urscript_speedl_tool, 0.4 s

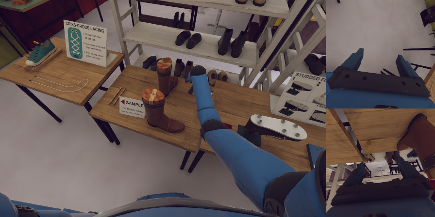R 205 678 698, 14 82 56, -97 0 24, 94. L -659 686 32, -57 82 10, -36 -35 87, 94. Base. Head -6 54. Camera 954, 0 81 58, 100 0 0

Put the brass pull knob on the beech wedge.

speedl(in_tool([0.000, 0.000, 0.000, 0.00, 0.00, 0.00]), a=5) # right
rq_move(0) # right
speedl(in_tool([0.000, 0.000, 0.000, 0.00, 0.00, 0.00]), a=5) # left
rq_move(0) # left
set_base([0.151, -0.178, 0.000])
set_head([0.00, 0.00])
